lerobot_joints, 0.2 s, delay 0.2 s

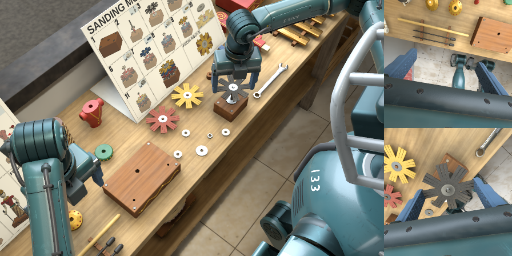R joints 103 46 -102 107 -82 84 -77, 443 -189 101, 0 0 -100, -68 -73 0, 91. L joints 111 60 -86 95 103 -111 38, 442 332 254, 0 0 -100, 0 -100 0, 110. Torso joints 255. Base. Camera 93 438 952, 34 -44 -83, -77 -63 2
{"right_j1.pos": 102.7, "right_j2.pos": 45.6, "right_j3.pos": -102.5, "right_j4.pos": 106.7, "right_j5.pos": -82.4, "right_j6.pos": 84.4, "right_j7.pos": -77.3, "right_grip.pos": 83, "left_j1.pos": 110.8, "left_j2.pos": 60.2, "left_j3.pos": -86.2, "left_j4.pos": 95.4, "left_j5.pos": 103.0, "left_j6.pos": -110.6, "left_j7.pos": 37.9, "left_grip.pos": 100, "t1.pos": 254.8, "forward.pos": 0.0, "left.pos": 0.0, "turn_left.pos": 0.0}

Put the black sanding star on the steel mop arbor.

{"right_j1.pos": 101.5, "right_j2.pos": 45.6, "right_j3.pos": -102.9, "right_j4.pos": 106.8, "right_j5.pos": -83.6, "right_j6.pos": 83.3, "right_j7.pos": -77.1, "right_grip.pos": 75, "left_j1.pos": 110.8, "left_j2.pos": 60.2, "left_j3.pos": -86.2, "left_j4.pos": 95.4, "left_j5.pos": 103.0, "left_j6.pos": -110.6, "left_j7.pos": 37.9, "left_grip.pos": 100, "t1.pos": 254.8, "forward.pos": -0.2, "left.pos": 0.0, "turn_left.pos": 0.0}
